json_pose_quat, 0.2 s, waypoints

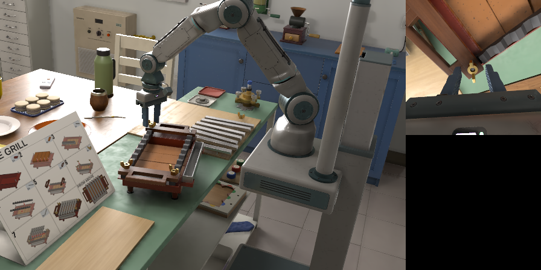R 558 105 135, 0 0 -100, 30 95 0, 44. Base. Camera -163 1429 802, 33 -84 -43, -92 -39 7
{"arm": {"position": [0.558, 0.105, 0.135], "rotation": [0.000, 0.151, 0.988, -0.001], "gripper": 0.044}, "base": [0.000, 0.000, 0.000]}

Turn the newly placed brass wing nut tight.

{"arm": {"position": [0.556, 0.105, 0.130]}, "base": [0.000, 0.000, -0.001]}
